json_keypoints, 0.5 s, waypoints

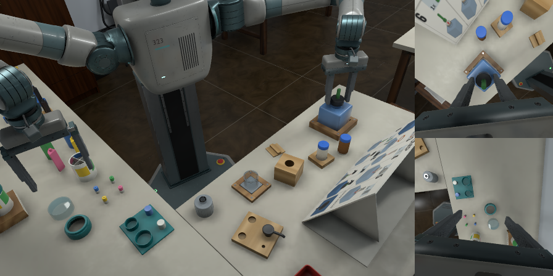R 438 -454 259, 0 0 -100, 0 -100 0, 128. L 448 442 122, 0 0 -100, -40 -92 0, 56. Base. Camera 1116 -310 833, -70 26 -67, 44 89 -11
{"right": {"points": [437.7, -453.7, 378.6, 437.5, -379.5, 258.7, 437.5, -527.5, 258.5]}, "left": {"points": [447.2, 442.1, 242.2, 432.5, 407.3, 122.1, 462.7, 477.3, 122.3]}, "base": [0.0, 0.0, 0.000]}

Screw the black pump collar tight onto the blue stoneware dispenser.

{"right": {"points": [437.6, -453.5, 378.7, 437.5, -379.3, 258.8, 437.5, -527.3, 258.6]}, "left": {"points": [447.2, 442.1, 241.5, 464.8, 408.6, 121.4, 429.3, 476.1, 121.6]}, "base": [0.0, -0.1, 0.000]}
